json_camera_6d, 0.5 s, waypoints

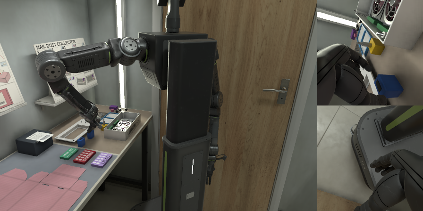R 326 437 1452, 28 59 75, -44 78 -45, 81, tips 13 -10 103, 18 89 104, 3 90 105, -11 90 102, -24 88 86. L -358 126 1269, -44 73 52, -34 41 -85, 31, tips 13 -9 104, 13 -69 105, 5 -37 62, -8 -34 55, -18 -33 50. Base. Camera 1400, 2 -93 -36
{"right": {"position": [0.326, 0.437, 1.452], "rotation": [0.854, 0.206, -0.478, -0.439, 0.777, -0.451], "gripper": 0.081, "thumb": [0.013, -0.010, 0.103], "index": [0.018, 0.089, 0.104], "middle": [0.003, 0.090, 0.105], "ring": [-0.011, 0.090, 0.102], "little": [-0.024, 0.088, 0.086]}, "left": {"position": [-0.358, 0.126, 1.269], "rotation": [0.835, 0.547, -0.067, -0.335, 0.408, -0.849], "gripper": 0.031, "thumb": [0.013, -0.009, 0.104], "index": [0.013, -0.069, 0.105], "middle": [0.005, -0.037, 0.062], "ring": [-0.008, -0.034, 0.055], "little": [-0.018, -0.033, 0.050]}, "base": [0.000, 0.000, 0.000]}

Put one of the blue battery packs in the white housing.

{"right": {"position": [0.326, 0.438, 1.452], "rotation": [0.854, 0.205, -0.478, -0.439, 0.777, -0.452], "gripper": 0.081, "thumb": [0.013, -0.010, 0.103], "index": [0.018, 0.089, 0.104], "middle": [0.003, 0.090, 0.105], "ring": [-0.011, 0.090, 0.102], "little": [-0.024, 0.088, 0.086]}, "left": {"position": [-0.370, 0.144, 1.281], "rotation": [0.835, 0.546, -0.067, -0.335, 0.408, -0.849], "gripper": 0.031, "thumb": [0.013, -0.009, 0.104], "index": [0.013, -0.069, 0.105], "middle": [0.005, -0.037, 0.063], "ring": [-0.008, -0.034, 0.055], "little": [-0.018, -0.033, 0.051]}, "base": [0.000, 0.000, 0.000]}
